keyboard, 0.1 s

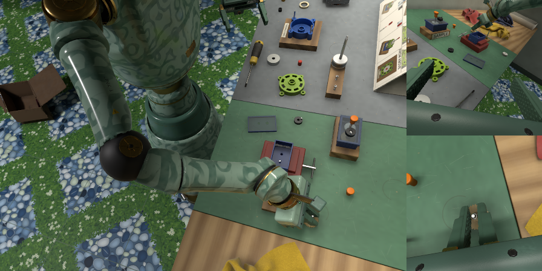R 151 770 211, 54 82 -19, -33 1 -94, 11. L 38 637 789, 18 23 -95, -97 -10 -21, 110. Base. Camera 798, -13 84 52, 99 16 0

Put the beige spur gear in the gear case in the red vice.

R> a2 r12 w5 x11
